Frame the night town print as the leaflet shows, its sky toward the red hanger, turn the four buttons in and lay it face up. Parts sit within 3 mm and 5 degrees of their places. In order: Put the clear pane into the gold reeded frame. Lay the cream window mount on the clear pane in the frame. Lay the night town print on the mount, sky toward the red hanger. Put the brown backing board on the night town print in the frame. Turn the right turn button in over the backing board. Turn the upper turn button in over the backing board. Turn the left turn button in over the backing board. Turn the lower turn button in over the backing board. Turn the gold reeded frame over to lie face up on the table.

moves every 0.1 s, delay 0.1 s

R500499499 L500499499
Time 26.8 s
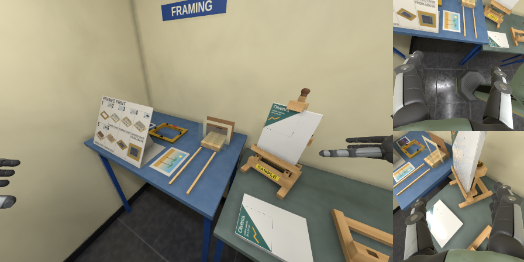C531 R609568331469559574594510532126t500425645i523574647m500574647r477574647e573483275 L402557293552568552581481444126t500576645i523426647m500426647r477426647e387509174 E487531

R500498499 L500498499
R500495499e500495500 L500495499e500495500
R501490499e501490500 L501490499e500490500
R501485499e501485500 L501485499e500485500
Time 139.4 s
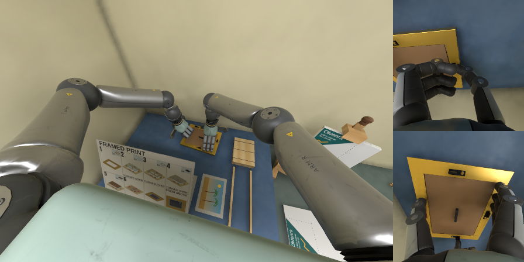C552 R518674368500600501483501401126t500424645i523575646m500575646r477575646e547571307 L476673377516597516414505551000t500500645i523489608m500489608r477489608e409566333 E515552

R496518497499499501500m500498501r500498501 L509501498
R496518495499497501500i500496502r500496501 L511501498t500499499
R497517493499496501500m500496502 L513501499
R498517491499495500500i500494502m500495502r500495502 L514500500t500497498
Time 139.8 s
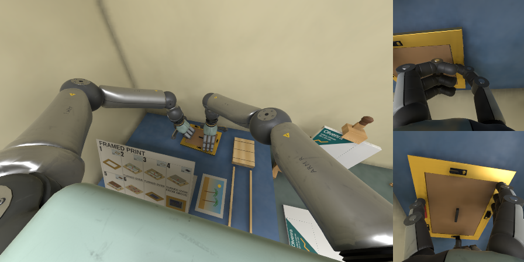C552 R517674369500600501485501401126t500422643i523577645m500577645r477577645e545572307 L479673376515597516414505551000t500502646i523489608m500489608r477489608e410566333 E515552

R499517491499495500500t500505502i500494502m500495502r500495502 L514500502t500496498
R500517491t500506503i500494502m500495502 L514500505
R501517492501496500500t500508504i500495502r500496502 L513499508t500495498
R501517492t500510505m500496502 L512499511t500495498
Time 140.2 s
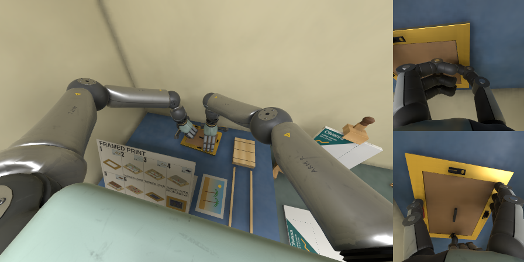C552 R518674367500600499486499401126t500418642i523574646m500574646r477574646e546571307 L483673376515598516414505551000t500502645i523489608m500489608r477489608e414567334 E515552

R501517492501495500500t500511506i500495503 L510499512t500495499
Rt500513506 L509498512
R498517495501497500500t500515507 L506496505t500498500e502496501
R498517497501499500500t500517507m500495502 L502495496e494494499
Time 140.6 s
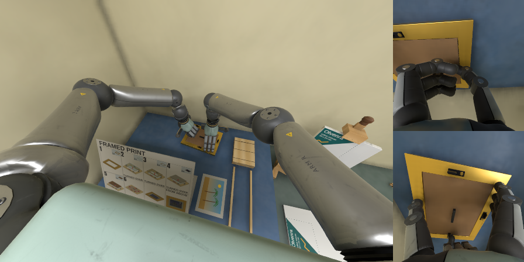C552 R519674367500600499485499401126t500417642i523575647m500575646r477574646e547571307 L484674379515598515414505551000t500498644i523489608m500489608r477489608e417568335 E515552

R498509497501500500500t500518507 L499493492
R499499497501501500500t500519507r500495502 L497492492t500502501
R500494497t500519506i500493502 L501488501501500499500t500503501
R501492497t500515505r500496502 L506485510503500497500
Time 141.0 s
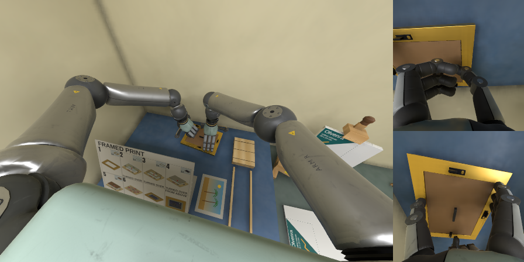C552 R518673367500600500483500401126t500427646i523573648m500572647r477573647e547570306 L483670375516597516414505551000t500498644i523489608m500489608r477489608e414565333 E515552

R501491496i500500499m500501500r500501500 L513488520505501496500
R501490496t500500501i500504499m500503499r500503499 L517495529506501494500
R501491497t500491497i500505498 L519500532506501494500
R501492498t500489496i500503499m500502499r500502499 L517502532507501494500
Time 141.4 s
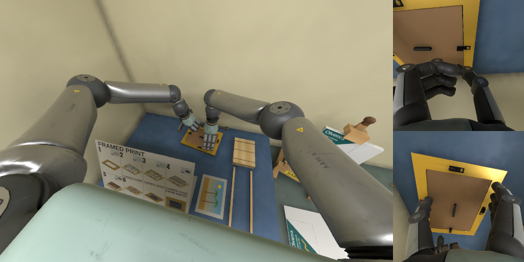C552 R518669366500600500483500401119t500435649i523572647m500572648r477573648e550567306 L489667386523595523415508552000t500500645i523489608m500489608r477489608e415564333 E515552

R501493498t500491496 L514501525506501495500
R501494498t500494498 L510501517504500496500
R501495498 L507499509503500497500e508502502
L502499503
